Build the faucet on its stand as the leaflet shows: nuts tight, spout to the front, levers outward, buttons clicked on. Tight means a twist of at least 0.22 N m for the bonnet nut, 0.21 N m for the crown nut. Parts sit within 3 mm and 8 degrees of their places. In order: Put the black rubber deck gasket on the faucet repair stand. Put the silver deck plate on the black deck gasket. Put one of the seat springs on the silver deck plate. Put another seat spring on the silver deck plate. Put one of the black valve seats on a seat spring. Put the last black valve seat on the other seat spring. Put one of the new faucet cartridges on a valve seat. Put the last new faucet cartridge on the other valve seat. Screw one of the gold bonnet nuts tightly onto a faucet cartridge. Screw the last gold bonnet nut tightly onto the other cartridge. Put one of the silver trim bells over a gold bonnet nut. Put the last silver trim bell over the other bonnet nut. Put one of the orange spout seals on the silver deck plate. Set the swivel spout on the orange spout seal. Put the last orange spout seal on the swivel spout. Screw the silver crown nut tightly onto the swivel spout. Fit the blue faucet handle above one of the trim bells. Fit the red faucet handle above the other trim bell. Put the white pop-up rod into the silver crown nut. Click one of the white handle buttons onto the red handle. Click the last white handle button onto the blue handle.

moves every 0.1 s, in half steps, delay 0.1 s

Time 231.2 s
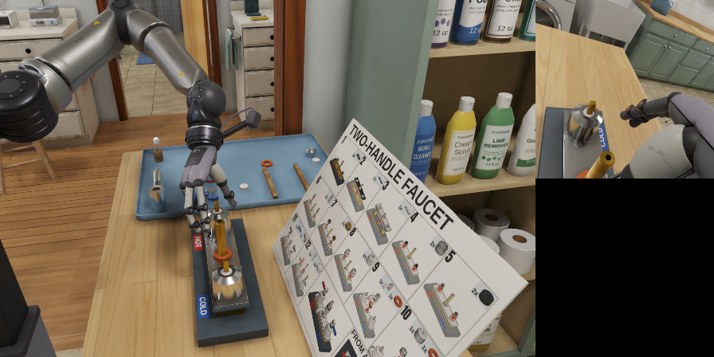C530 R478604400532592476452494413066t513501605i520578606m505581605r491534555e426542484

R435504592514560512500t500506500i500495500m500492501
R419520617519574515500t500504500i500496500m500495500e465512524
R407530630522584515500t500503500i500495500m500496500e471504516
R403534634525588515500t500503500i500499500m500499500
R400534637528588513500t500507500i500498500m500497500r500500499
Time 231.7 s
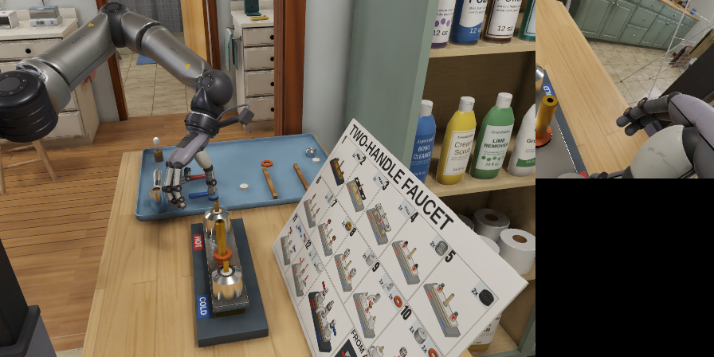C530 R463607420513596477418498442050t513508605i520571605m505572605r491534555e419544489

R399536635531590510500t500499500m500499500r500500501
R397536637531590507500t500503500i500497500m500497500r500499500
R400536634531588504500t500498500i500499500r500500501
R403536629531584501500
R421544604524568500500
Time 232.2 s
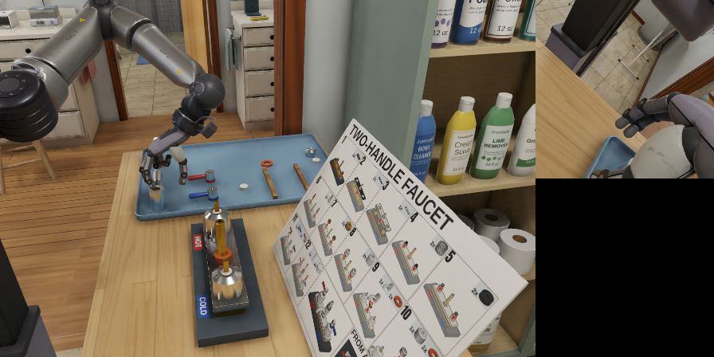C530 R444614446501600492400500496046t513510605i520569605m505569605r491534556e411540490

R444552572518548499500
R468546540510528499500
R484532518
hold
hold
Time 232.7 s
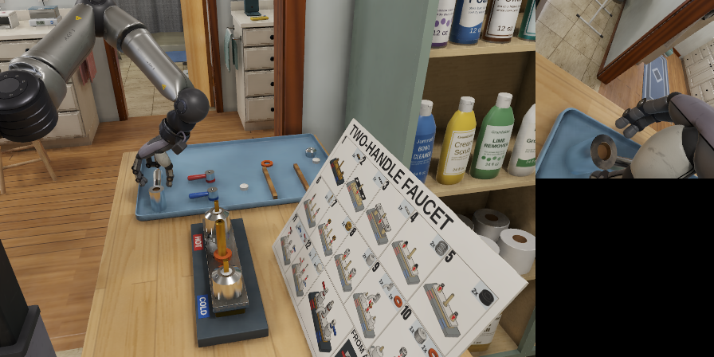C530 R437622455500600499401500517047t513510605i520569605m505569605r491534556e409539490

R497500500
hold
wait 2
R497512500
R497524500
R499534499
